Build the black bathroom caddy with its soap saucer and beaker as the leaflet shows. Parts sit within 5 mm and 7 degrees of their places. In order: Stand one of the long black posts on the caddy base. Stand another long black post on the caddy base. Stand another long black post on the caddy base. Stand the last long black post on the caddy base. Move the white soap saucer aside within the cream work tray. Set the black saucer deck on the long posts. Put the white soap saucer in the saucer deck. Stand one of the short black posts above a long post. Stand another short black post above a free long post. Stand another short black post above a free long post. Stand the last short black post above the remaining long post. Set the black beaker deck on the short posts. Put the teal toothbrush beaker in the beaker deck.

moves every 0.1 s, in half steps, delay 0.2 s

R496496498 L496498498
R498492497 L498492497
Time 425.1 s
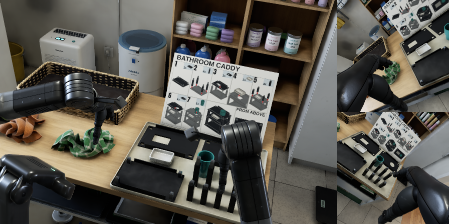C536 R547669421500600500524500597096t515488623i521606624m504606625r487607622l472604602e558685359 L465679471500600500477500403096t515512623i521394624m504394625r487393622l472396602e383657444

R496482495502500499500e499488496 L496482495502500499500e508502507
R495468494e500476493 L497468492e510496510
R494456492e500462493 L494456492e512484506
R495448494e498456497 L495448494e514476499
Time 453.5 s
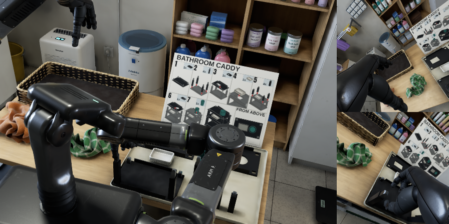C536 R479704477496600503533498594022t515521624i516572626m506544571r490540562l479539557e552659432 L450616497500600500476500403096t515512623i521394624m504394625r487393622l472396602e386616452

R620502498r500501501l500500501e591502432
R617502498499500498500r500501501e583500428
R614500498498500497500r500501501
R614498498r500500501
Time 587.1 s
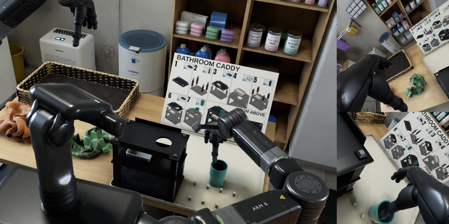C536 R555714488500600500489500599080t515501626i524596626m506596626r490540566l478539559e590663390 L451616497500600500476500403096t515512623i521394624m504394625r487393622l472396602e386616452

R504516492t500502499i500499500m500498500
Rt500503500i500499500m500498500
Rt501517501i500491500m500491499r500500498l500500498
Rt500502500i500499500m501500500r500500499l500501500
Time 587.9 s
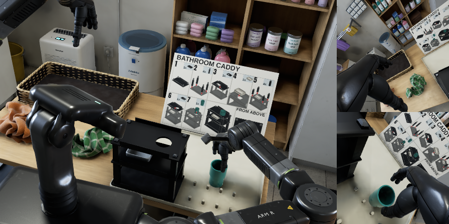C536 R559718484500600500489500599072t515504625i524590626m507591625r490540566l479539559e592664387 L451616497500600500476500403096t515512623i521394624m504394625r487393622l472396602e387616452

R498542497
R498526497
hold
R497500500
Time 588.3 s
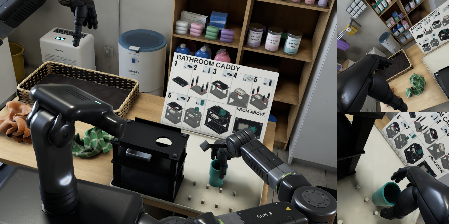C536 R559726484500600500489500599076t515501624i523592626m506593625r490540566l479539560e591667388 L451616497500600500476500403096t515512623i521394624m504394625r487393622l472396602e387616452

hold
hold
Rt500506500i500496500m500495500
Rt500511500i500490500m500489500
Rt500512500i500489500m500488500
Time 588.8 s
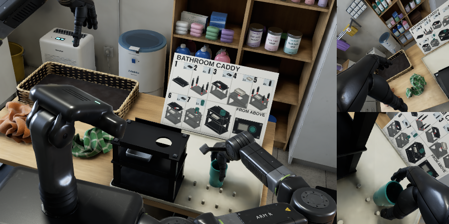C536 R559728484500600500489500599076t515501624i523592626m506592625r490540566l479539560e591667388 L451616497500600500476500403096t515512623i521394624m504394625r487393622l472396602e387616452

Rt500501500i500499500m500497500
Rt500505500i500499500m500498500r500500499l500500499
Rt501512499i500495499m500495499r500500497l501500497
Rt501519498i500490499m500491499
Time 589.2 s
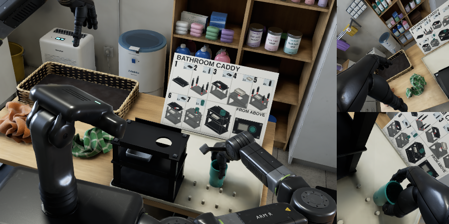C536 R559728484500600500489500599056t515511624i523582626m506582625r490540566l479539560e591667388 L451616497500600500476500403096t515512623i521394624m504394625r487393622l472396602e387616452

Rr500500497l501501497
Rt500517497i499491499m500490498r500500497
Rr500500497l500500498
Rm500490498r500500497l500500498
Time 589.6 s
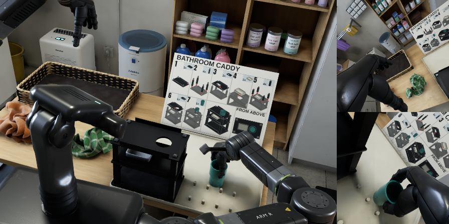C536 R559728484500600500489500599051t515515624i524580625m506581625r490540562l479540556e591667388 L451616497500600500476500403096t515512623i521394624m504394625r487393622l472396602e387616452

Rl500500498
R499486498r500501497l500501498
R498466497
R497438500
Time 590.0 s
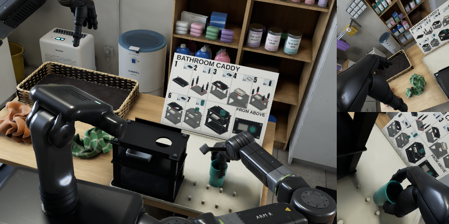C536 R559728484500600500489500599050t515515624i524580625m506581625r490540559l479540553e591667388 L451616497500600500476500403096t515512623i521394624m504394625r487393622l472396602e387616452

R496412498r500501498l500501498
R499394498e500462500
R499388498e500458497
R497388500t501517497r499502499
